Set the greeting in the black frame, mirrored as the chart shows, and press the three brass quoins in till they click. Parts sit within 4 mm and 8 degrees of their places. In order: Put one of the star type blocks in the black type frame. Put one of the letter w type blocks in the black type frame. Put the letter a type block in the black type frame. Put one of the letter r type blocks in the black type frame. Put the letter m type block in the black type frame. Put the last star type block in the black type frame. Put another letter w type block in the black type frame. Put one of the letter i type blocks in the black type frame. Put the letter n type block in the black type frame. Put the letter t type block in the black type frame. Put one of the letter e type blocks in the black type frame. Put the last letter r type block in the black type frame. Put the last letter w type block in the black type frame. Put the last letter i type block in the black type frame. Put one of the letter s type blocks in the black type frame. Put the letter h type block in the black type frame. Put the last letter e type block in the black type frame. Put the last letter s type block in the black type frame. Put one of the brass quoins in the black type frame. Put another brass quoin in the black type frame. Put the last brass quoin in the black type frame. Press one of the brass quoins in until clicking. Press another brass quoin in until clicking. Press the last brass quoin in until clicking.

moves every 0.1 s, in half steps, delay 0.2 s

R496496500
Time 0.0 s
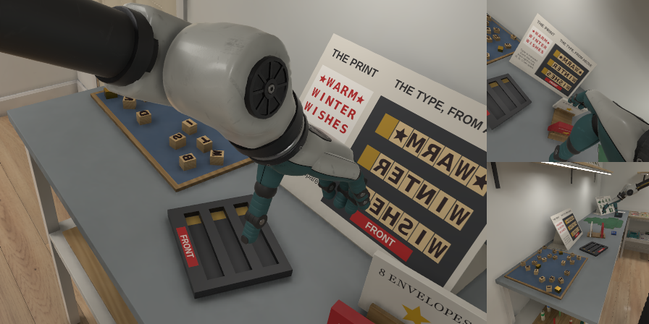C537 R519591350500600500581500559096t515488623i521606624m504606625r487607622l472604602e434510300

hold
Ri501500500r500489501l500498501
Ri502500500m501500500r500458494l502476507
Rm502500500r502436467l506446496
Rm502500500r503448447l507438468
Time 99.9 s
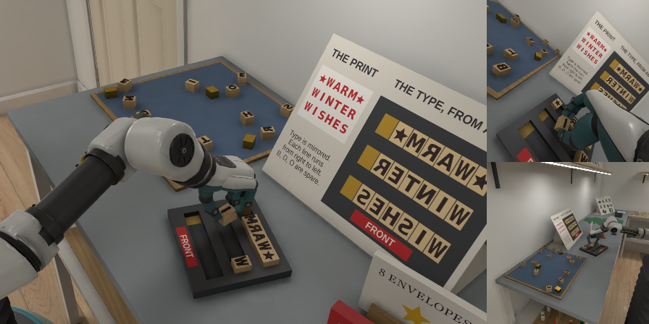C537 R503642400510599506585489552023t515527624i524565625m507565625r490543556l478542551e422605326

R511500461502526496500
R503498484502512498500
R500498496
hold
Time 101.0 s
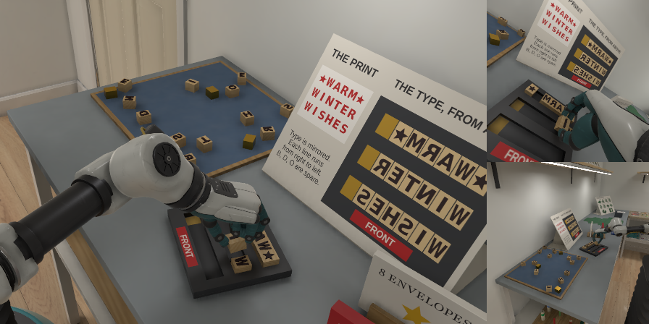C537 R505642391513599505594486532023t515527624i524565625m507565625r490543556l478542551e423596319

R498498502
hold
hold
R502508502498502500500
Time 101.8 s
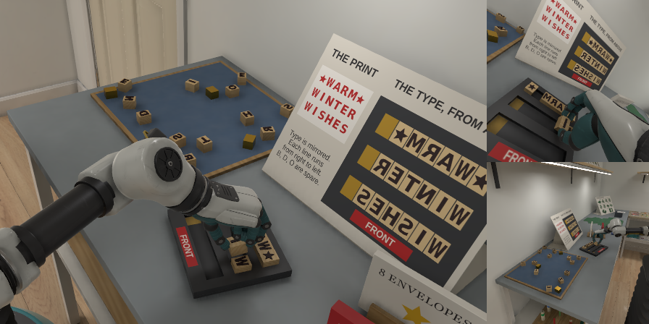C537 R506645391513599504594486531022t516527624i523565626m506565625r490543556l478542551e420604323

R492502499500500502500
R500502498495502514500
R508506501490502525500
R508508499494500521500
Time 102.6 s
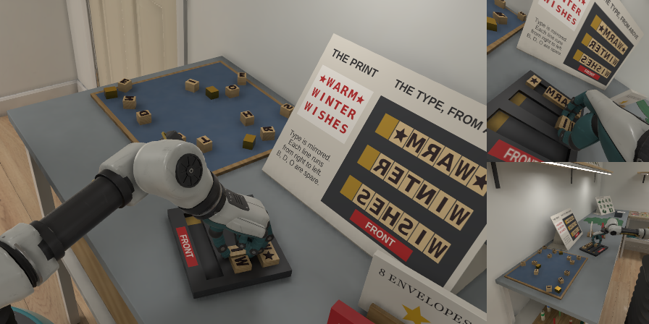C537 R507649390501600501595499530022t516527624i523565625m506564625r490543556l478542551e422607328

R500500500498500500500
Rt500514496m500494498
hold
hold
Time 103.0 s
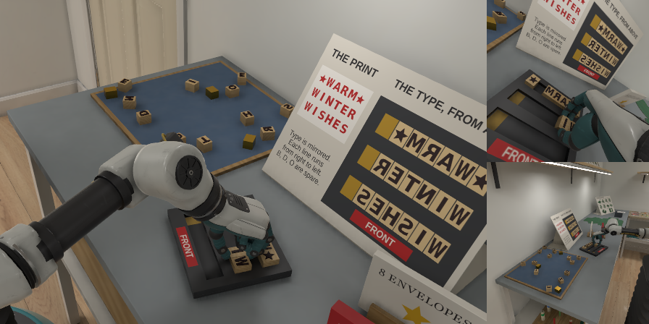C537 R507649389501600500595499531022t516527624i523565625m506564625r490543556l478542551e422608328

R498498502
hold
hold
hold
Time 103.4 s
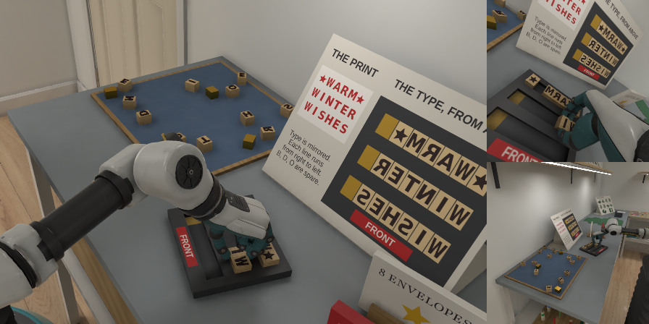C537 R507649389501600500595499530022t515527624i524565625m506564625r490543556l478542551e422608329

Rt500508498i500496499m500497499
Rt500501500i500499500m500499500
Rt500498500i500502500m500502500
Rt500497500i500504500m500504500
R500498500t500497500i500504500m500505500
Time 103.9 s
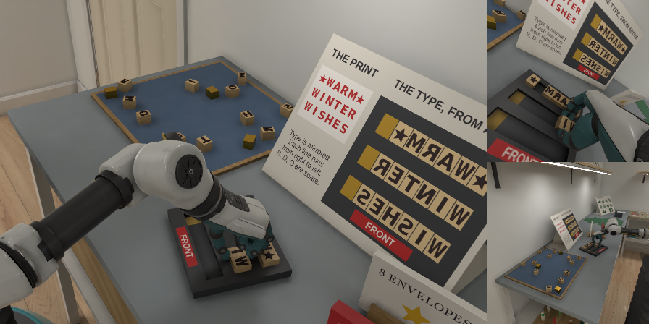C537 R507649389501600500595499530024t515526624i524565626m506565625r490543556l478542551e422608329

hold
Rt500499500
Rt500501500m500505501
R500492502t500501500m500506502
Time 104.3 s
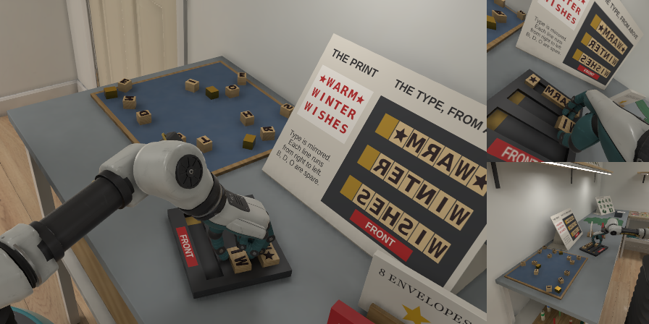C537 R507649389501600500595499530030t515523624i524569626m506566624r490543556l478542551e422608328

R500478500
R497460510500502502500m500506502
R489446533500506502500i500502500m500502500r500499502l500499501
R481446560500510500500t500499500m500499499r500496503l501497503
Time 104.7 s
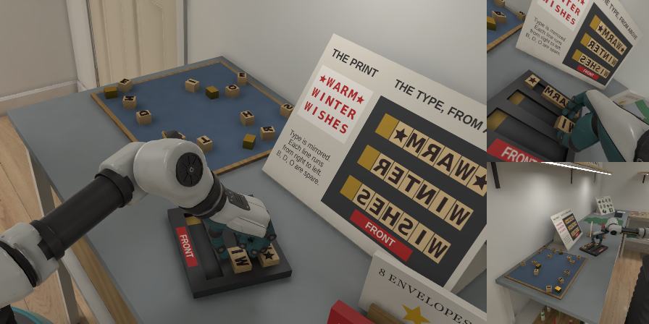C537 R507647389501600500595500530032t515524624i524569626m506571626r490543556l478542551e424605327

R476466574500514500500r500499505l501498505
R475486582500514500500r500499504
R474496589500516500500r500501505
R470498597498518500500r500499505l500501503
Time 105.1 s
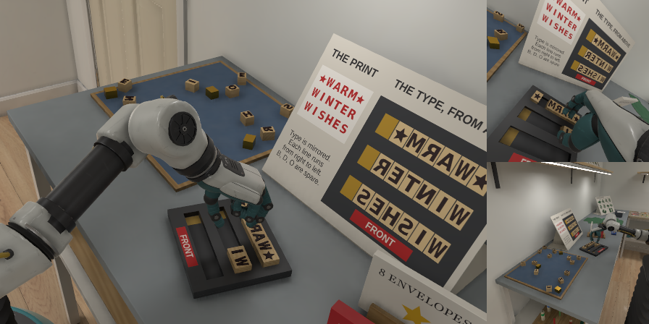C537 R503638401500600501597500522033t515523624i524571626m506571625r490541560l479539554e423622349

R467498603498518500500
R465498607500518500500r500500502l500500502
R465498609500520500500r500500501l500500501
R465496607500520500500
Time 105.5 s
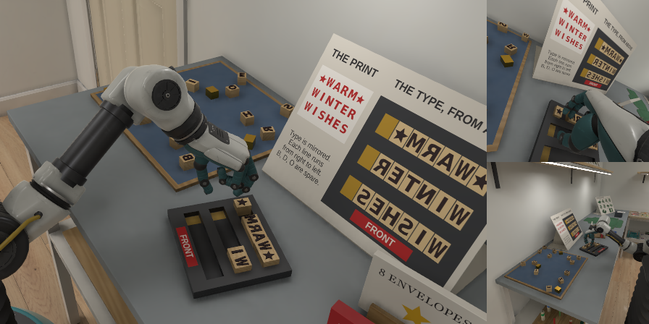C537 R498638421500600500599500510033t515523624i524571626m506571625r490540565l478540558e414632386

R470496591500516500500l500500501
R478496566500512500500
R489496535
R495496512500504498500l501499501
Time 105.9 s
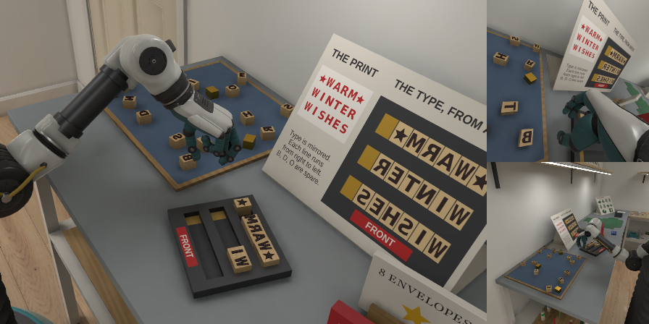C537 R491638442499600500600501498033t515523624i524571626m506571625r490540566l478540559e406628410

hold
R496498498500500500500
hold
hold
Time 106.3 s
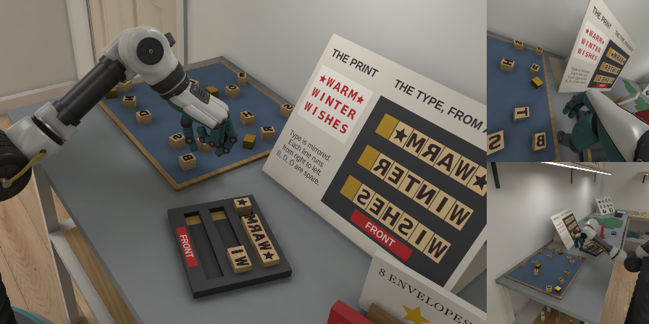C537 R491638445500600500600500495033t515523624i524571626m506571625r490540566l479539560e405628411

B500501500
B500508501
B500519503
B500532505
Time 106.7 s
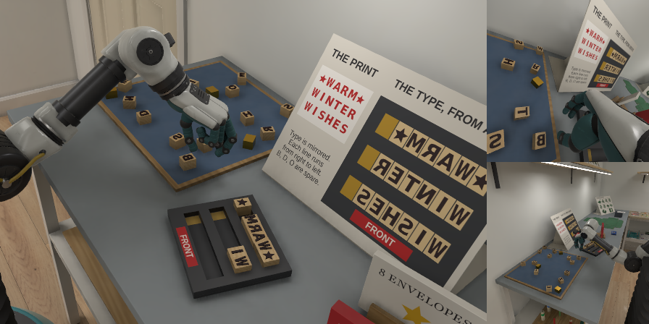C537 R490639445499600500600501495033t515523624i524571626m506571625r490540566l479539560e405628412

R493494509 B499544507
B499553509
B499558510
B499562510
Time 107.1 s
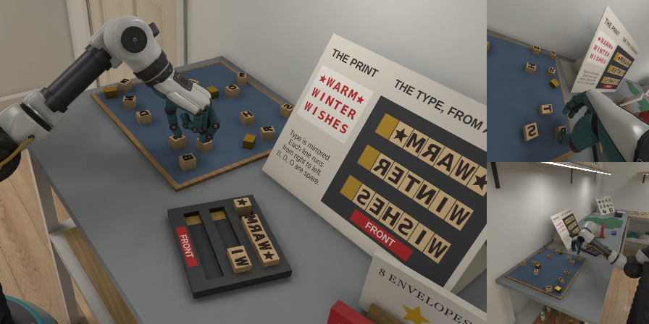C537 R477638462499600500600501497033t515523624i524571626m506571625r490540566l479539560e392628427

B499562510
B499560510
B499555509
B500548507
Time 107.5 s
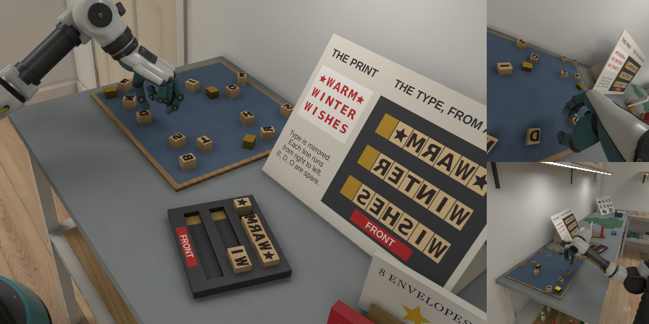C537 R458638486500600500600500500033t515523624i524571626m506571625r490540566l479539560e375628448

B500539506
B500527505
B500515503
hold
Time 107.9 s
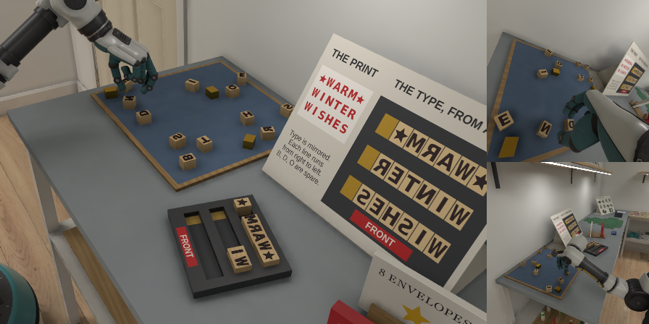C537 R445638502500600500600500502033t515523624i524571626m506571625r490540566l479539560e363628462

hold
hold
hold
hold
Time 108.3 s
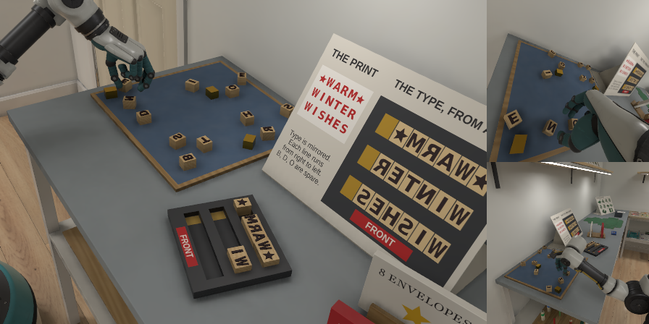C537 R445639502499600500600501502033t515523624i524571626m506571625r490540566l479539560e362628463

hold
hold
hold
hold
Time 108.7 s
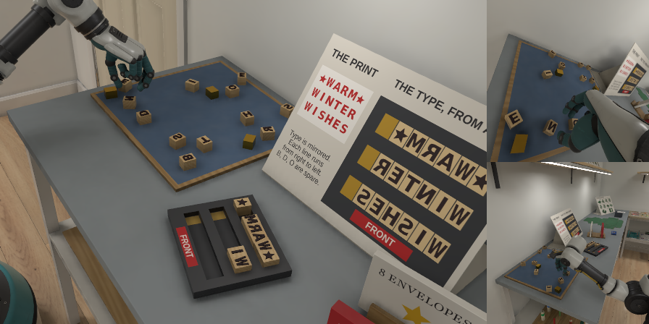C537 R444638503499600500600501503033t515523624i524571626m506571625r490540566l479539560e362628463

hold
R491516509
R485538515500498498500
R487548513
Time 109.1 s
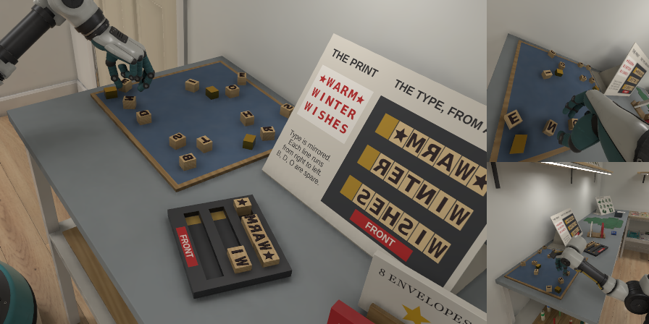C537 R444640503500600500600500502033t515523624i524571626m506571625r490540566l479539560e361628463

R495540507
R498524502
R498510500
hold
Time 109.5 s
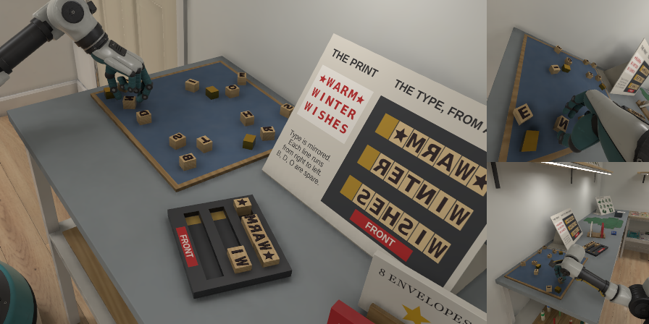C537 R443649505500600500600500503033t515523624i524571626m506571625r490540566l479539560e357630461

hold
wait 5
Rt500505500i500494500m500495500
hold
Ri500494500m500495500
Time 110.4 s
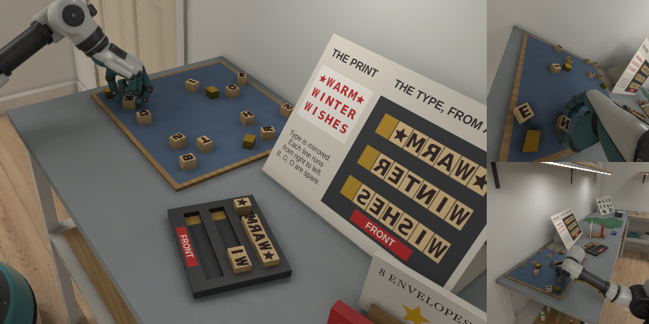C537 R443649505500600500600500503032t515523624i524570626m506570625r490540566l479539560e357630461

Rt500501500i500494500m500495500
Rt500502500i500498500m500499500
Rt500508498i499496499m500498499r500500499l500500498
Rt501514496i499495498m500496498r500500497l500500497
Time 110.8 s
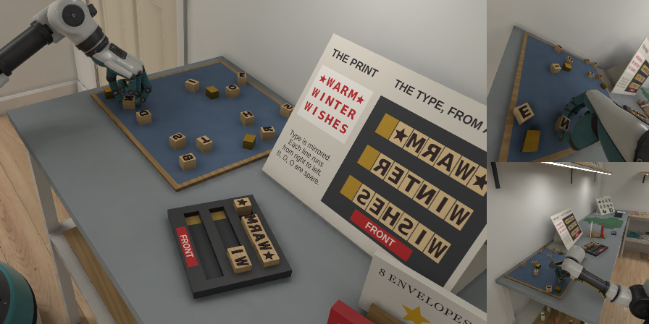C537 R443649505500600500600500503025t515525625i524564626m506565626r490540566l479539560e357630461

Rt501516496i499493498m500495498l501500497
R496488498i499492497m499493497r500500497l501501497
R496470498r500500497
R498456498l500500498
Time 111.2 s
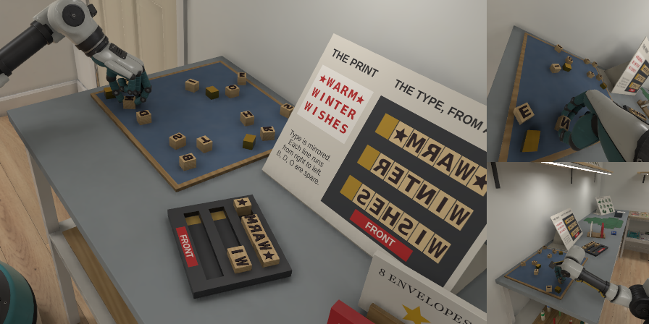C537 R443648505500600500600500503023t515528624i524565626m507566625r490540563l479539557e357630461

R502452496t502515496i499492498r500500497l500500498
R510462479500498500500
R524480454500496500500m500494498r500501497l500501498
R540492428500494500500
